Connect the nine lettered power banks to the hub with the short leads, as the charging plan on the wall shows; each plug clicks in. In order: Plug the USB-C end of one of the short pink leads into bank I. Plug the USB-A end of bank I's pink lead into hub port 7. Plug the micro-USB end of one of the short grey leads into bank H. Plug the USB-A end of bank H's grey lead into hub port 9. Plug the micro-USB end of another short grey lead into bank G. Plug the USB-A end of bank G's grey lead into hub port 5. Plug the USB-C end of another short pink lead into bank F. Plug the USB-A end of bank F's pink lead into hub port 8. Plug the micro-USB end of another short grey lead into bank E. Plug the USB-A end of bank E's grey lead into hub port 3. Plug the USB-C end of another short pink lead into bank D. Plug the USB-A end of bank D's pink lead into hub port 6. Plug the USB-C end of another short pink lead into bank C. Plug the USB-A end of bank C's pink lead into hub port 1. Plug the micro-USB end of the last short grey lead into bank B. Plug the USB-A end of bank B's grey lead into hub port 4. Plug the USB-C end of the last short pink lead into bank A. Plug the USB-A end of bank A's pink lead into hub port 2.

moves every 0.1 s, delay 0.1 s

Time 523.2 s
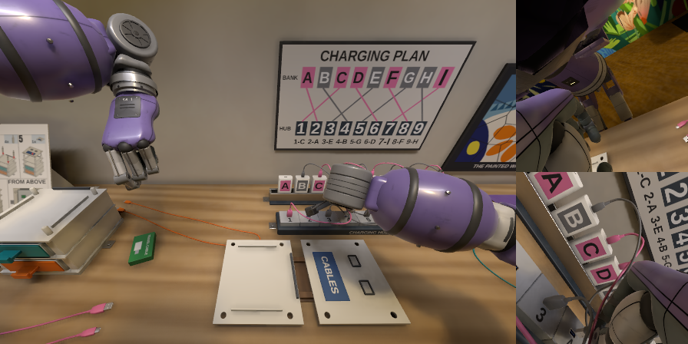C532 R560592346554584508505488599000t514538625i516555626m506544563r490542556e597552277 L446549316500600500476500597015t517475607i517432608m507457574r490460566e408506280 E500533

hold
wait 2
R501500501
R501501501
hold
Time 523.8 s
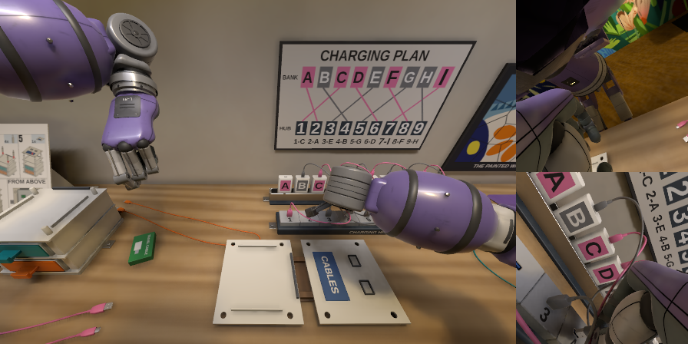C532 R560593346553584508504488599000t514538625i516555626m506544563r490542556e598553277 L446549316500600500476500597015t517475607i517432608m507457574r490460566e408506280 E500533

R500502500
R500502500
R500502500
R500503500
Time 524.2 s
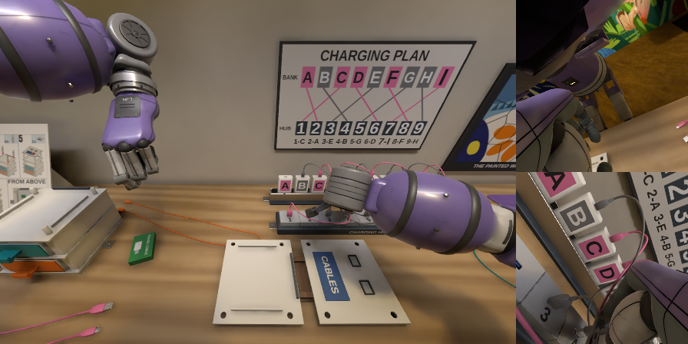C532 R561593347554584508505488599000t514538625i516555626m506544563r490542556e598553277 L446549316500600500476500597015t517475607i517432608m507457574r490460566e408506280 E500533

hold
R500503500
hold
hold
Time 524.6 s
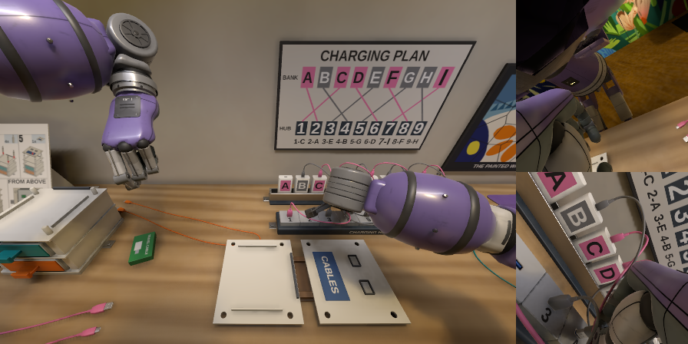C532 R561594347554584508504488599000t514538625i516555627m506544563r490542556e597553277 L446549316500600500476500597015t517475607i517432608m507457574r490460566e408506280 E500533

hold
R501501499
R501499499
hold
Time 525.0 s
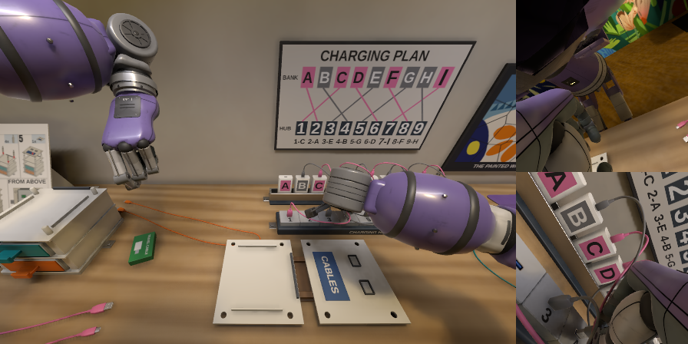C532 R561594347554584508504488599000t514538625i516555627m506544563r490542556e597553277 L446549316500600500476500597015t517475607i517432608m507457574r490460566e408506280 E500533

R499499500
hold
R499500500
R500501500
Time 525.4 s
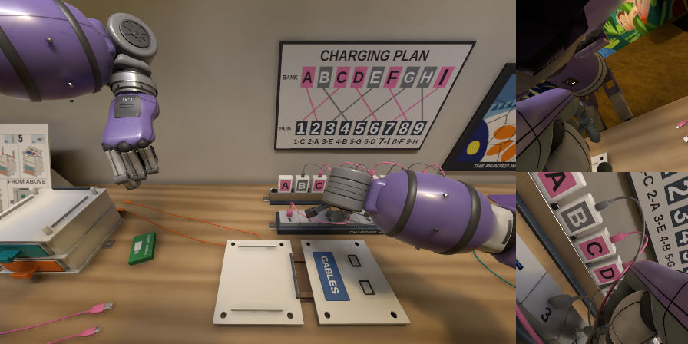C532 R560593346554584508504488599000t514538625i516555627m506544563r490542556e597553277 L446549316500600500476500597015t517475607i517432608m507457574r490460566e408506280 E500533

R500502500
R500503500
R500503500
hold
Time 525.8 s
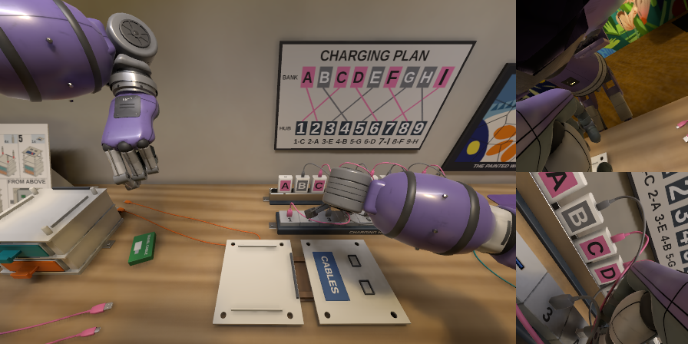C532 R560594346554584508504488599000t514538625i516555627m506544563r490542556e597553277 L446549316500600500476500597015t517475607i517432608m507457574r490460566e408506280 E500533

hold
hold
R501502500500500507500
R502505500500500514500
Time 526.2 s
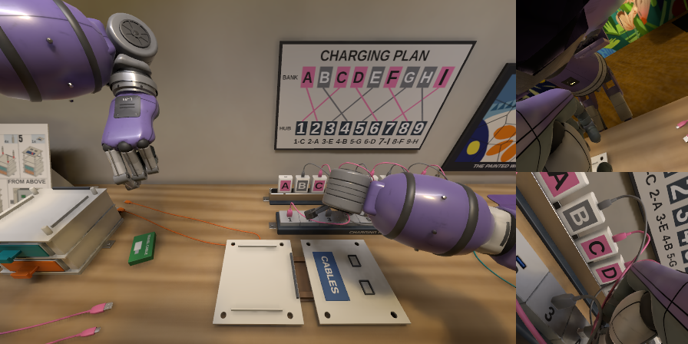C532 R560594346554584508504488599000t514538625i516555627m506544563r490542556e597554277 L446549316500600500476500597015t517475607i517432608m507457574r490460566e408506280 E500533

R503504500500500512500
hold
hold
hold
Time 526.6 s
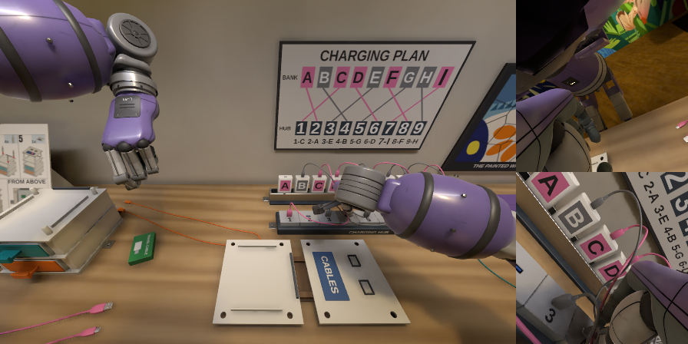C532 R561596346542591508506489599000t514538625i516555627m506544563r490542556e601554274 L446549316500600500476500597015t517475607i517432608m507457574r490460566e408506280 E500533

hold
R500501500501501500500t503521492i504478491m500500501r500500501
R499502499t504531486i506469485
R499504499504504500500t505534484i507466482
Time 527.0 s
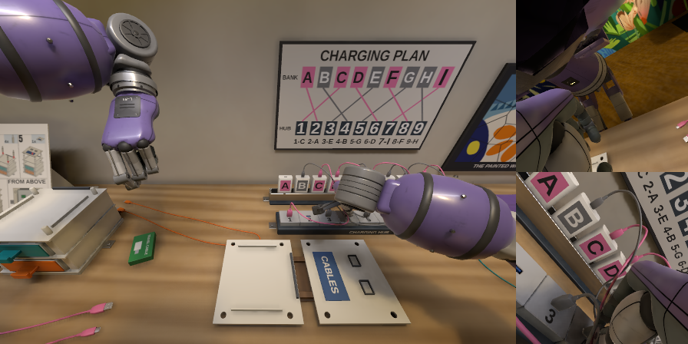C532 R561596346542590508507488599000t514538625i516555626m506544564r490542556e601554274 L446549316500600500476500597015t517475607i517432608m507457574r490460566e408506280 E500533

R500506499506507500500m500501499r500501500
R500508498506509500500r500501499
R500510498505510500500
R500512498505510499500
